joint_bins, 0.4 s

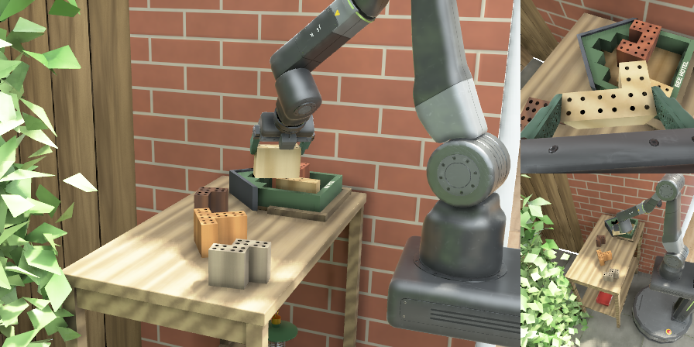R joints 14 24 105 108 -33 104, 480 -208 171, 39 -64 -66, -87 -49 -4, 100. Torso joints 461. Base. Camera 30 1202 525, 32 -91 -27, -94 -33 1

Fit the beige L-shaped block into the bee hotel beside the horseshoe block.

185 122 137 81 216 97 209 128 128 128 128
